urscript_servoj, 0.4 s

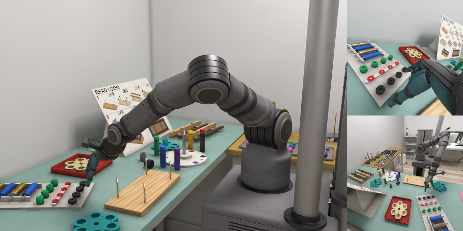R joints -72 53 -59 109 53 10 45, 562 143 80, 34 31 -89, 67 -74 0, 53, tips 12 -6 105, 12 84 105, 5 36 62. Torso joints 538. Base. Camera -102 894 501, 43 -87 -23, -90 -44 -1
servoj([-1.2515, 0.9184, -1.0371, 1.8942, 0.9331, 0.1763, 0.7844])
rq_move(87)
set_thumb([0.012, -0.006, 0.105])
set_index([0.012, 0.084, 0.105])
set_middle([0.005, 0.036, 0.062])
set_torso([0.538])
set_base([0.000, 0.000, 0.0000])

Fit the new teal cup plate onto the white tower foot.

servoj([-1.7424, 1.0988, -1.2667, 2.0187, 0.9117, 0.3620, 1.1360])
rq_move(86)
set_index([0.012, 0.084, 0.106])
set_base([0.000, 0.000, -0.0004])
